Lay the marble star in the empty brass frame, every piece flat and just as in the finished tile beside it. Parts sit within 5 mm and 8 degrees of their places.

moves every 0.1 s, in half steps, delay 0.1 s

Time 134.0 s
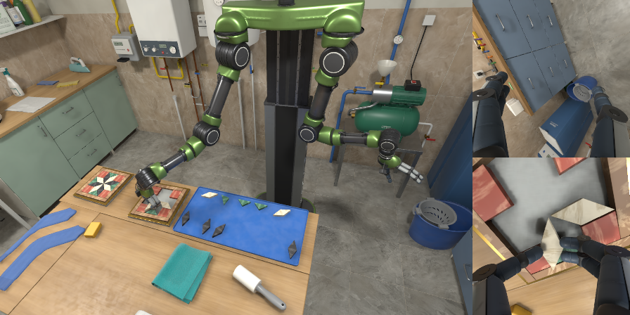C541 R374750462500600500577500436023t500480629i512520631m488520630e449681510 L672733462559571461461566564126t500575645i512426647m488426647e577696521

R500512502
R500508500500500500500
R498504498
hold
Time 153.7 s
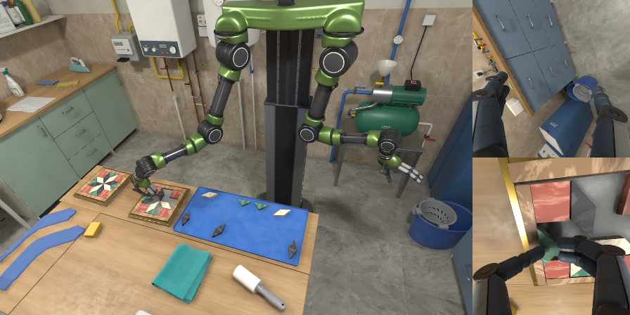C541 R365750476500600499595500470016t500482628i512515631m488516631e452687521 L672733462559571461461566564126t500575645i512426647m488426647e577696521

R500514502
R500512502
R498508502
R498504502
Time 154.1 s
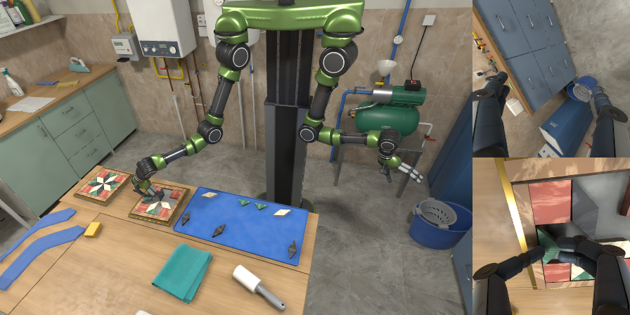C541 R365752476500600499595500470016t500482628i512515631m488516631e452687521 L672733462559571461461566564126t500575645i512426647m488426647e577696521

R498500502
hold
hold
hold
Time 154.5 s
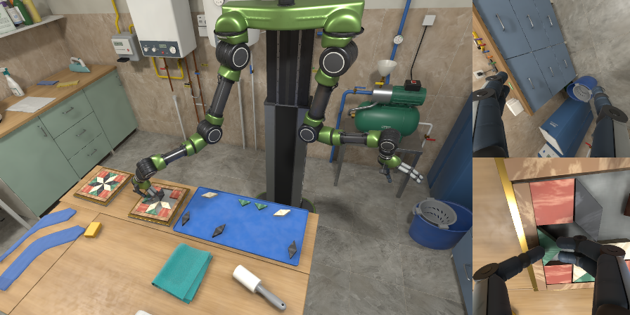C541 R364753476500600499595500470016t500482628i512515631m488516631e451686520 L672733462559571461461566564126t500575645i512426647m488426647e577696521

R502496502t500504498i500497499m500497498
R502492502t500499500i500499500m500499500
R502486502t500498500i500502500m500502500
R504480500t500497500i500503500m500503500
R514478493t500494500i500508500m500507500
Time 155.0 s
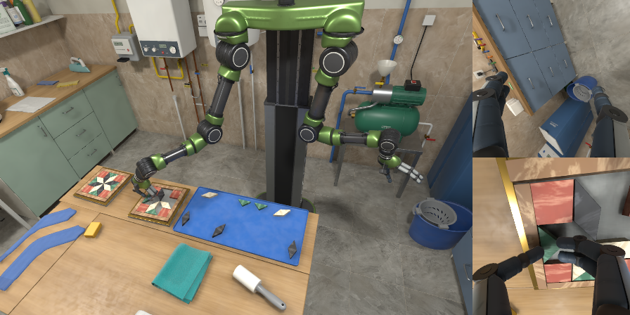C541 R364751476500600499595500470019t500481628i512516631m488518631e451686521 L672733462559571461461566564126t500575645i512426647m488426647e577696521

R527478486500498500500t500492501i500510500m500509500
R550476471
R573476457500498500500
R600480441500496500500
